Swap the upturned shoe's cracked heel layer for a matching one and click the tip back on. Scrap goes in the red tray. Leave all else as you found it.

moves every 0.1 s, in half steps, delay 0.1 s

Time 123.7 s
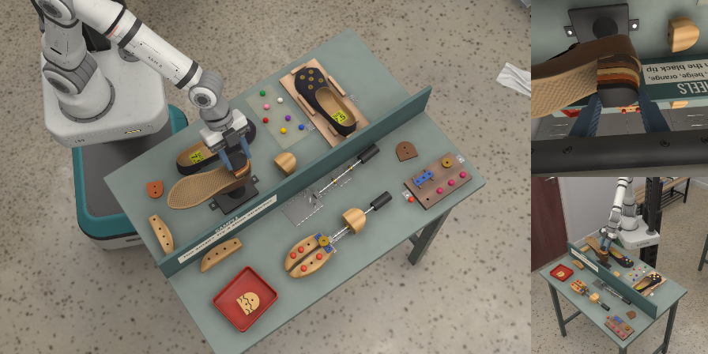C566 R469893432527588461583500556046e380796489

hold
hold
hold
R498504501
R498510501
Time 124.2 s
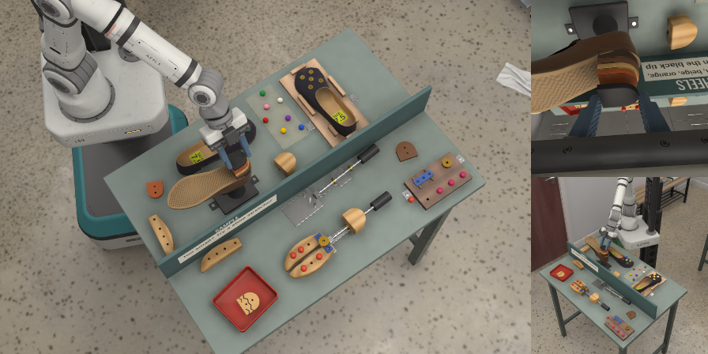C566 R469891432527588461583500556046e379795489

R500512500
R500510500
R500510500
R500510500
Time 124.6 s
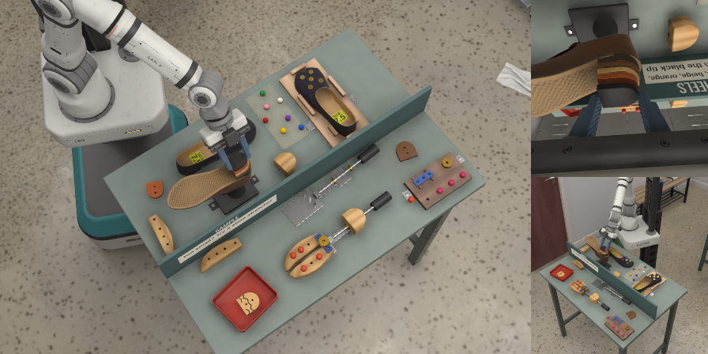C566 R469893432527588461583500556046e380796489

R500512500
R501516502
R500522500
R500528500
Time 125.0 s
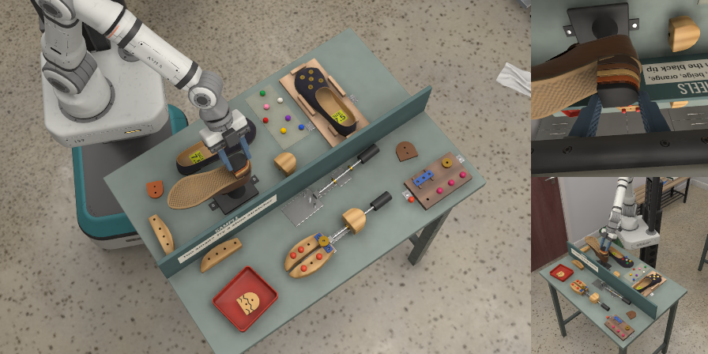C566 R469894432527588460583500556046e381796489

R500534500
R500540500
R500542500
hold
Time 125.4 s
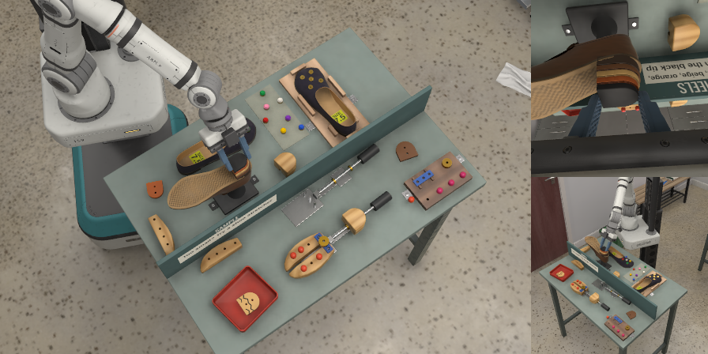C566 R469895432529587460582499557046e381796489

hold
R501526502
R501516502
R501506502
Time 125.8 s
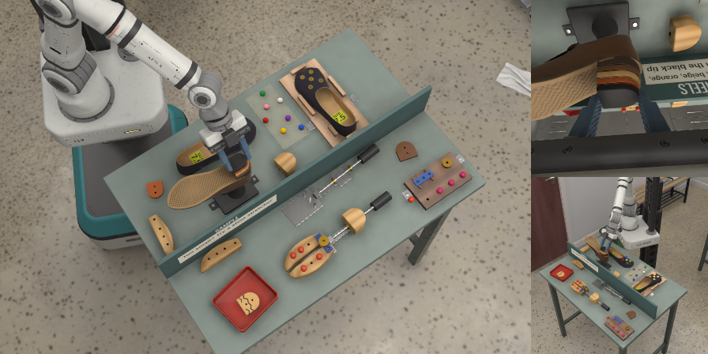C566 R469895432528587459582500557046e381796489

R501498502
R501496502
hold
hold
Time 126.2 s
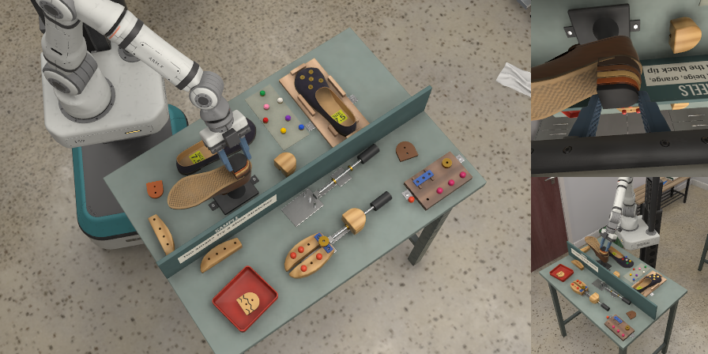C566 R469895432526588461582501557046e381796489

R501498502502500499522
R501496502
R499478503
R497456504
R491442512
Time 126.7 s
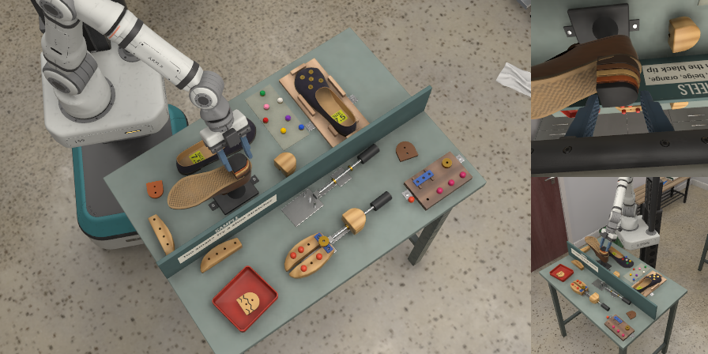C566 R469893432527588461582500557056e380796489

R485434522
R477426533
R474422540
R476434536
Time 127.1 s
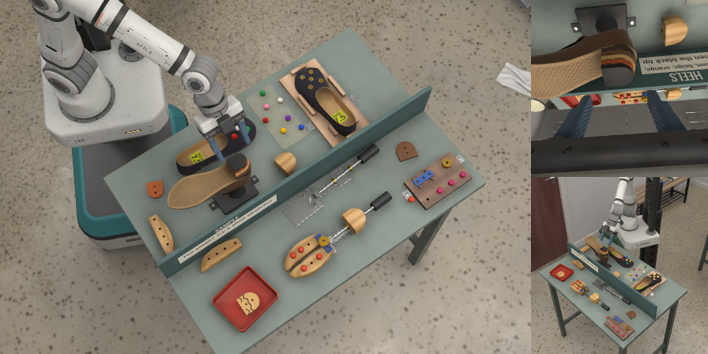C566 R466880436527588461582500557068e372793494

R482450526
R492474514
hold
R500500500
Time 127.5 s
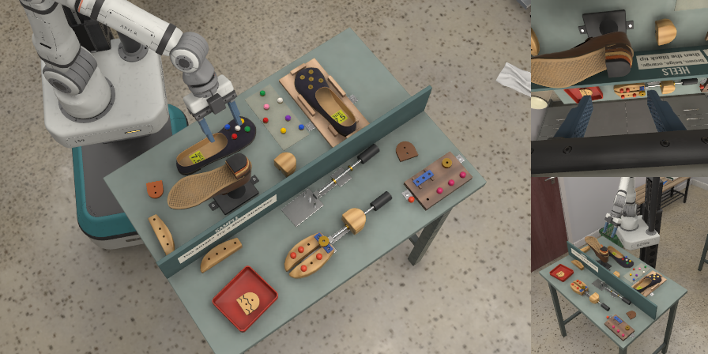C566 R462869442527588461583500557068e364792498

hold
hold
hold
hold
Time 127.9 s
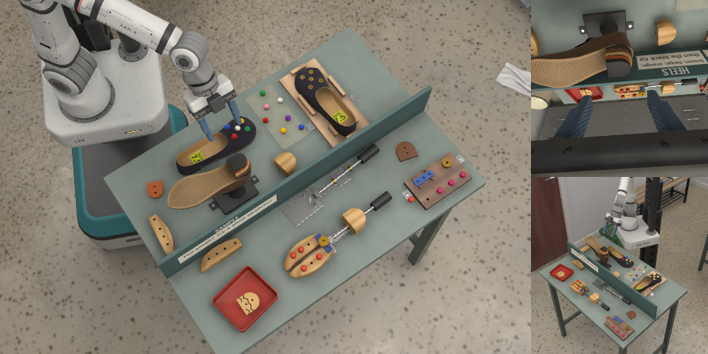C566 R462869442527588461583500556068e364792498

hold
hold
hold
hold
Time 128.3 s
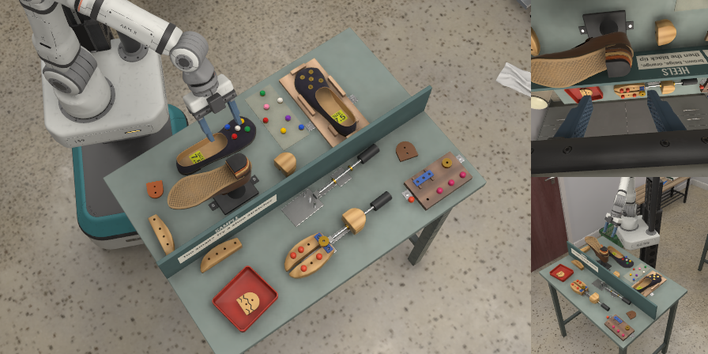C566 R462869442527588461583500556068e364792498

hold
hold
hold
hold
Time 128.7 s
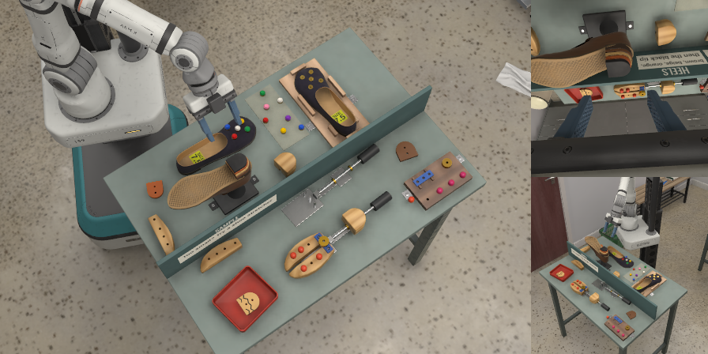C566 R462869442527588461583500556068e364792498

done
